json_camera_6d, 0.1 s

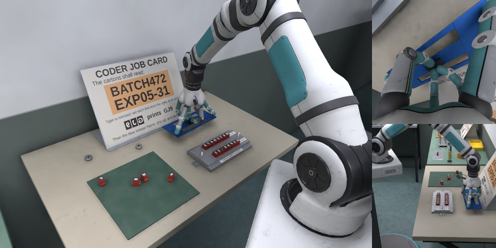R 17 -13 1058, -6 84 55, -71 -42 57, 11, tips 0 -12 132, 109 -36 132, 7 12 132, -7 12 133, -108 -35 134. Camera 604, 6 -84 -55
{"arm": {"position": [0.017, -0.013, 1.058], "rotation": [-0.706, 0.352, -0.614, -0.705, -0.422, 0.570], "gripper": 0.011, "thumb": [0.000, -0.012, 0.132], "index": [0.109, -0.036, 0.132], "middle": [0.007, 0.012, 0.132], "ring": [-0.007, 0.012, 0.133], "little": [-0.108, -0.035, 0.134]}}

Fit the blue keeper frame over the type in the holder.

{"arm": {"position": [0.030, -0.023, 1.035], "rotation": [-0.706, 0.351, -0.615, -0.706, -0.422, 0.569], "gripper": 0.000, "thumb": [0.000, -0.005, 0.127], "index": [0.109, -0.036, 0.133], "middle": [0.004, 0.005, 0.127], "ring": [-0.004, 0.005, 0.127], "little": [-0.110, -0.036, 0.133]}}
